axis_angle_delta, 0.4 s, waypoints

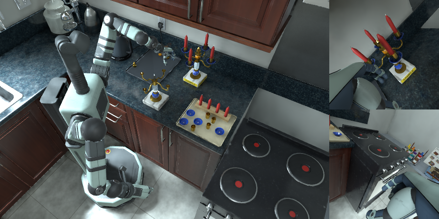R 406 -398 137, 7 41 -91, 99 -17 0, 32, tips 13 9 104, 12 70 105, 5 37 62, -9 34 55. L 474 343 285, 16 -11 -98, -60 -80 -1, 50, tips 13 -8 104, 20 -71 105, 5 -71 105, -8 -34 55. Base. Camera 539 -769 1212, -6 62 -78, 100 7 -1

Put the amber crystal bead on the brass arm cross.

right position: 0.0 0.0 0.0; gripper: 3.2; index: 0.0 0.0 0.0; middle: 0.0 0.0 0.0; ring: 0.0 0.0 0.0
left position: -3.7 12.8 -6.5; rotation: 0.01 0.01 1.00 21.9; gripper: 5.0; thumb: 0.0 0.0 0.0; index: 0.0 0.0 0.0; middle: 0.0 -0.1 0.0; ring: 0.0 0.0 0.0
base: 0.0 0.0 0.0
